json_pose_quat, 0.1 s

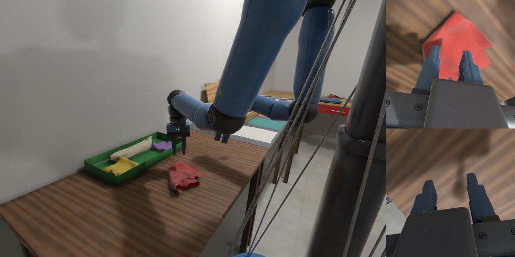R 362 -211 102, 4 37 -93, 90 -42 -13, 43. L 462 -11 86, -5 -1 -100, -80 -60 5, 29. Base. Camera -2 626 456, 50 -80 -32, -84 -54 4
{"right": {"position": [0.362, -0.211, 0.102], "rotation": [0.147, -0.836, -0.516, -0.116], "gripper": 0.043}, "left": {"position": [0.462, -0.011, 0.086], "rotation": [0.016, 0.895, -0.446, -0.022], "gripper": 0.029}, "base": [0.000, 0.000, 0.000]}

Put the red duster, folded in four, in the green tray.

{"right": {"position": [0.359, -0.213, 0.103], "rotation": [0.140, -0.851, -0.496, -0.104], "gripper": 0.042}, "left": {"position": [0.454, -0.015, 0.087], "rotation": [0.005, 0.922, -0.386, -0.017]}}
